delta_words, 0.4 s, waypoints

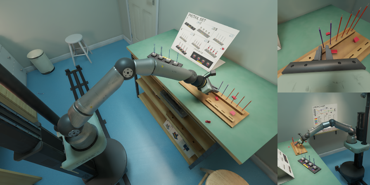R 424 642 520, 83 56 -1, -1 0 -100, 12. Base. Camera 697, -6 77 64, 100 8 0

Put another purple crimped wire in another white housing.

R right 4 near 1
